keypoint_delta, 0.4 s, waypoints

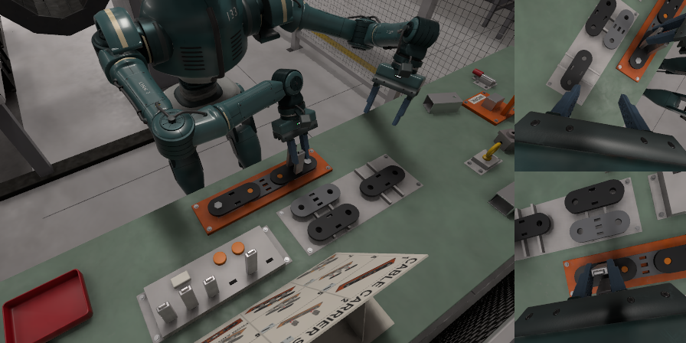R 115 646 591, 21 92 -34, -85 1 -52, 25. L 330 558 663, -24 92 -30, -78 0 62, 70. Base. Camera 746, 0 77 64, 100 1 0

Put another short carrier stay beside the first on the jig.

R500508501491500494510500505 B500500500
